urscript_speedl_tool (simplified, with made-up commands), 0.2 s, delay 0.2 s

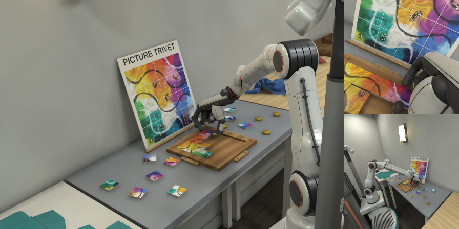R 85 693 1380, -19 97 -18, -73 -1 69, 25, tips 24 34 155, 24 97 156, 9 64 89, -14 61 80, -31 60 72. Base. Camera 1528, -3 40 92, 100 8 0

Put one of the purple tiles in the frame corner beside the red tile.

speedl(in_tool([0.026, 0.000, -0.029, 0.00, 0.00, 0.00]), a=5)
rq_move(196)
set_thumb([-0.001, -0.008, 0.005])
set_index([-0.004, 0.013, 0.000])
set_middle([0.000, 0.000, 0.000])
set_ring([0.000, 0.000, 0.000])
set_little([0.000, 0.000, 0.000])
set_base([0.000, 0.000, 0.00])
